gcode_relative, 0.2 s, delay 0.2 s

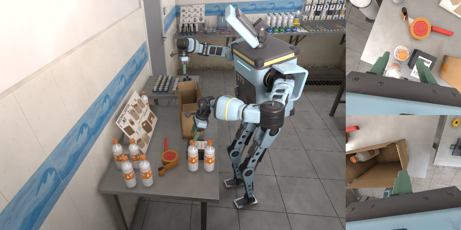R 402 -332 375, 2 17 -98, -9 -98 -17, 0. L 509 263 263, 33 -3 -94, -14 -99 -1, 65. Base. Camera 771 1174 1044, -14 -82 -56, -98 21 -7

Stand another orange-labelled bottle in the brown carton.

T1 G91 G1 X0.0 Y0.0 Z0.0 A0.0 B0.0 C0.0 S0.4
T2 G91 G1 X4.8 Y-1.9 Z-21.9
